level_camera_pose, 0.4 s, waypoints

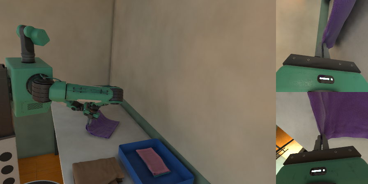R -320 806 1443, -28 96 4, 95 28 -13, 5. L -301 796 1677, 98 8 -15, -8 100 0, 4. Base. Camera 889, 3 32 95, 99 -11 0
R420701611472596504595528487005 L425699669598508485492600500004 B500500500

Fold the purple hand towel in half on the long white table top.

R413711611472596504595528487000 L419702670599507485493600500000
